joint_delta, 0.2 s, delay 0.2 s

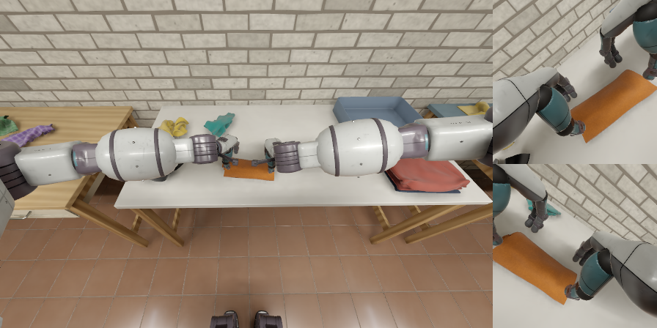R joints 99 44 -113 120 20 -69 100, 645 -102 887, 14 0 -99, 99 1 14, 64, tips 21 16 153, 30 100 154, 6 100 155. L joints 85 46 -94 116 22 -59 74, 664 67 887, 14 -5 -99, -95 28 -15, 64, tips 21 -16 153, 30 -100 154, 6 -100 155. Torso joints 518. Base. Head 0 52. Camera 163 0 1484, 62 0 -79, 0 -100 0

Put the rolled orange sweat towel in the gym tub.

R510488504448589551448509t500494500i500506500m500506500 L525468490442596501452509t500506500i500494500m500494500 B500500500 E500500
